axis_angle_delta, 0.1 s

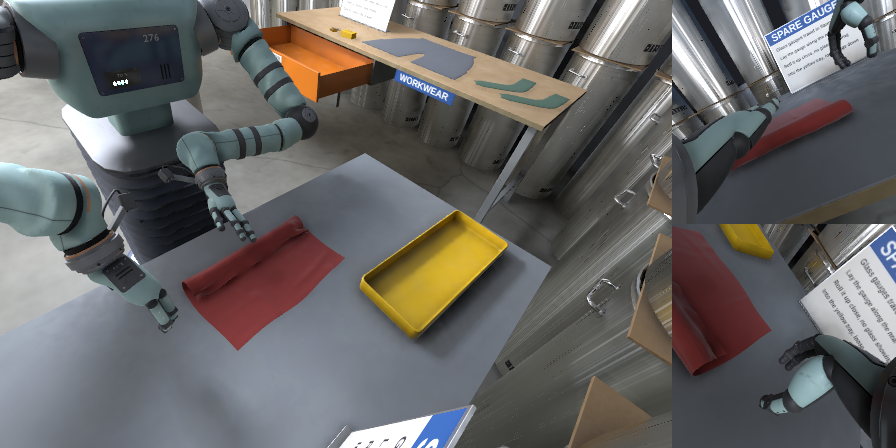R 583 -216 76, -10 -3 -99, 96 26 -10, 48, tips 13 9 104, 18 70 105, 3 70 105. L 467 -38 22, 38 -32 -87, -92 -19 -34, 25, tips 47 -87 63, 23 -120 81, 4 -128 86. Base. Camera 928 -228 550, -45 55 -70, 69 72 12

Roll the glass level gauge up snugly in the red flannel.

right position: 0.0 0.0 0.0; gripper: 4.9; thumb: 0.0 0.0 0.0; index: 0.0 0.0 0.0; middle: 0.0 0.0 0.0
left position: 0.3 -0.4 -2.6; rotation: -0.46 -0.86 0.21 4.7; gripper: 2.5; thumb: 0.1 0.1 0.1; index: 0.0 0.0 0.0; middle: 0.0 0.0 0.0
base: 0.0 0.0 0.0
